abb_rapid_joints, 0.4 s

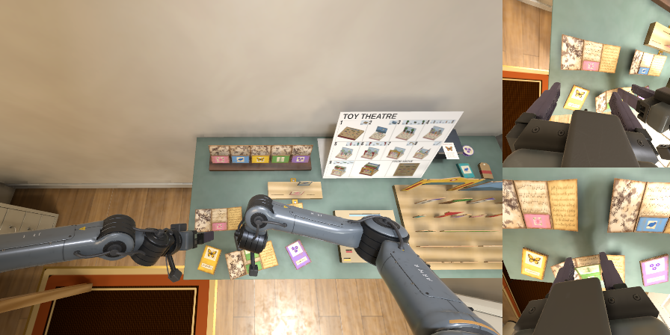R joints 36 14 -82 97 -83 -52 148, 256 9 71, 2 6 -100, 27 -96 -5, 49. L joints 63 63 -116 130 -28 -36 132, 266 181 136, 18 -30 -94, 0 -95 31, 94. Torso joints 743. Base. Head 0 69. Camera 216 0 890, 36 0 -93, 0 -100 0
T_ROB_R: MoveAbsJ [36.1,14.0,-82.1,97.0,-82.7,-52.4,148.4], vmax, fine, tool0;
T_ROB_R: g_MoveTo 49.3;
T_ROB_L: MoveAbsJ [63.1,62.8,-116.4,130.1,-28.5,-36.3,132.2], vmax, fine, tool0;
T_ROB_L: g_MoveTo 94.0;
Set_torso [743.0];
Set_base [0.0,0.0,0.0];
Set_head [-0.1,68.8];

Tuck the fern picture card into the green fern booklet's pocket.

T_ROB_R: MoveAbsJ [41.9,9.6,-90.4,92.7,-82.5,-47.0,155.0], vmax, fine, tool0;
T_ROB_R: g_MoveTo 46.5;
T_ROB_L: MoveAbsJ [63.1,62.8,-116.4,130.2,-28.5,-36.2,132.2], vmax, fine, tool0;
Set_base [-0.2,0.1,0.0];
